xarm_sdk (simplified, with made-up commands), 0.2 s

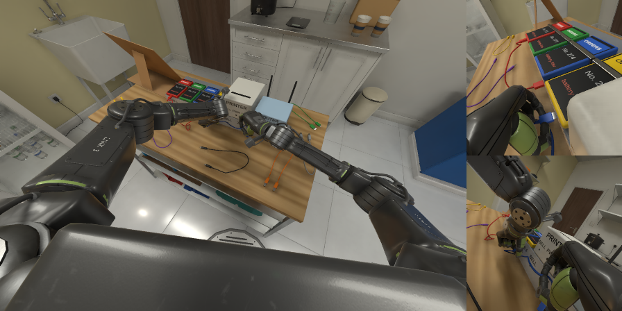R 563 30 105, 33 41 -85, 76 42 50, 0, tips 18 36 106, 20 49 107, 7 45 63, -10 43 56, -22 42 51. L 657 185 24, 33 -16 -93, -29 -96 6, 3, tips 16 -33 106, 18 -58 108, 7 -46 63, -11 -43 56, -22 -42 51. Base. Head 7 57. Camera 93 9 603, 54 7 -84, 12 -99 0
right.set_servo_cartesian([563.4, 30.2, 105.0, 149.6, -9.6, 124.8])
right.set_gripper_position(0)
right.move_thumb(18.1, 36.5, 105.9)
right.move_index(19.7, 48.6, 107.4)
right.move_middle(6.9, 45.4, 62.7)
right.move_ring(-9.9, 42.8, 56.1)
right.move_little(-21.9, 42.0, 51.0)
left.set_servo_cartesian([656.7, 185.3, 23.7, 176.4, -21.3, -15.5])
left.set_gripper_position(28)
left.move_thumb(16.1, -33.4, 106.5)
left.move_index(18.4, -57.5, 108.0)
left.move_middle(6.6, -45.5, 62.5)
left.move_ring(-10.5, -43.1, 55.7)
left.move_little(-22.0, -42.0, 51.0)
base.move(0.0, 0.0, 0.0)
head.move(7.0, 56.8)

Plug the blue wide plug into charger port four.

right.set_servo_cartesian([563.6, 30.0, 104.9, 149.6, -9.6, 124.8])
right.set_gripper_position(2)
right.move_thumb(19.0, 46.5, 100.9)
right.move_index(21.6, 38.6, 100.4)
right.move_middle(6.9, 45.0, 62.7)
right.move_ring(-10.0, 42.9, 55.7)
right.move_little(-21.3, 41.2, 51.6)
left.set_servo_cartesian([658.7, 183.9, 24.8, 176.4, -21.4, -15.5])
left.set_gripper_position(0)
left.move_thumb(20.8, -55.3, 93.4)
left.move_index(23.1, -36.9, 93.5)
left.move_middle(6.7, -45.5, 62.5)
left.move_ring(-10.8, -43.4, 55.5)
left.move_little(-21.5, -41.5, 51.6)
base.move(0.0, -0.1, 0.0)
